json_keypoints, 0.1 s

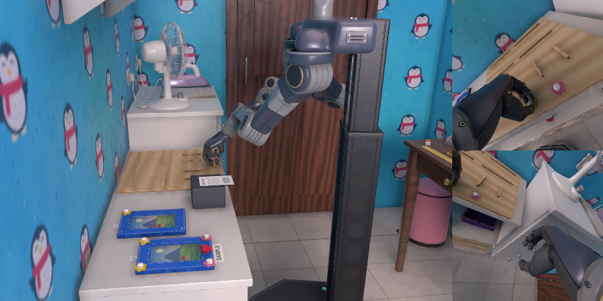R 282 -520 94, 0 0 -100, 100 -9 0, 31, tips 15 24 124, 24 70 126, 6 69 125, -10 40 66, -21 39 60. L 408 -237 26, 0 0 -100, -98 -20 0, 8, tips 15 -35 124, 24 -57 125, 6 -58 125, -10 -40 61, -21 -39 55. Base. Camera 186 1383 640, 10 -94 -33, -99 -10 0
{"right": {"points": [281.3, -520.0, 214.1, 256.5, -517.5, 94.0, 306.8, -522.0, 94.1], "thumb": [15.0, 24.1, 124.1], "index": [24.0, 69.7, 125.6], "middle": [6.2, 69.5, 125.2], "ring": [-9.8, 40.0, 66.1], "little": [-21.3, 39.0, 59.7]}, "left": {"points": [407.9, -236.7, 145.7, 394.5, -239.3, 25.6, 421.5, -233.8, 25.7], "thumb": [14.8, -35.2, 124.1], "index": [24.1, -57.5, 125.3], "middle": [6.2, -58.1, 125.2], "ring": [-9.8, -39.9, 61.4], "little": [-20.9, -39.2, 55.2]}, "base": [0.0, 0.0, 0.000]}

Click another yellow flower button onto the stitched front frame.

{"right": {"points": [281.3, -519.8, 214.1, 256.6, -517.4, 94.0, 306.9, -521.9, 94.2], "thumb": [15.2, 23.9, 124.4], "middle": [6.2, 69.6, 125.3], "ring": [-10.6, 40.0, 66.2], "little": [-20.6, 39.1, 59.7]}, "left": {"points": [407.9, -236.4, 150.3, 398.2, -238.3, 30.3, 417.8, -234.3, 30.4], "thumb": [15.2, -41.0, 122.7], "index": [23.0, -54.5, 124.7], "middle": [6.1, -55.3, 124.2], "ring": [-9.9, -41.0, 60.7], "little": [-20.9, -40.2, 54.4]}, "base": [0.0, -0.2, 0.000]}
